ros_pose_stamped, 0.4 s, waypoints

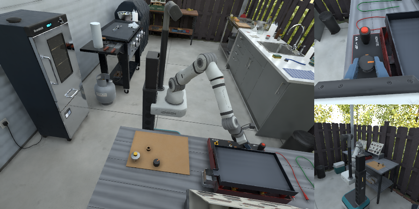R 496 -485 947, 71 -2 -70, -2 -100 0, 37. Base. Camera -45 -1158 1726, -3 78 -63, 99 9 7
pose: {position: {x: 0.4958, y: -0.4848, z: 0.9471}, orientation: {x: 0.922, y: -0.009, z: 0.387, w: 0.005}}
gripper: {position: 0.0370}
base: {forward: 0.0000, left: 0.0000, turn_left: 0.000}

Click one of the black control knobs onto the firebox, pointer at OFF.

pose: {position: {x: 0.4958, y: -0.4852, z: 0.9384}, orientation: {x: 0.922, y: -0.009, z: 0.387, w: 0.005}}
gripper: {position: 0.0004}
